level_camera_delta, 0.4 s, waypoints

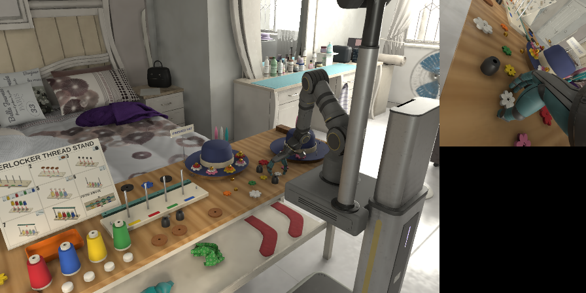R 265 772 1423, 0 100 -1, -100 0 0, 49, tips 13 9 104, 20 71 105, 5 70 105. Base. Camera 784, -1 40 92, 100 2 0

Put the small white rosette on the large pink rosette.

R500501500500500500476t500513500i500487500m500488500 B500500500
